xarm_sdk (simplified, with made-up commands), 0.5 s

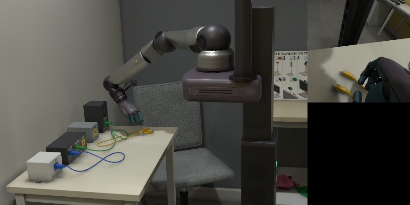R 476 -243 40, -19 -22 -96, -76 64 0, 5, tips 17 32 106, 18 61 108, 6 43 75, -10 40 66, -21 39 60. Base. Camera -227 1430 615, 34 -91 -25, -94 -33 -5
arm.set_servo_cartesian([475.7, -242.7, 40.3, 179.9, -17.0, -130.1])
arm.set_gripper_position(42)
arm.move_thumb(17.3, 32.4, 106.4)
arm.move_index(18.2, 60.9, 107.7)
arm.move_middle(6.1, 43.2, 74.7)
arm.move_ring(-9.6, 40.1, 66.3)
arm.move_little(-21.5, 39.3, 59.6)
base.move(0.0, 0.0, 0.0)

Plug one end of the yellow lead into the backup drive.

arm.set_servo_cartesian([457.5, -266.4, 9.1, 179.8, -16.9, -130.1])
arm.set_gripper_position(41)
arm.move_thumb(17.2, 32.2, 106.5)
arm.move_index(17.3, 61.5, 108.1)
arm.move_middle(6.0, 43.2, 74.7)
arm.move_ring(-9.6, 40.9, 65.8)
arm.move_little(-21.4, 39.3, 59.6)
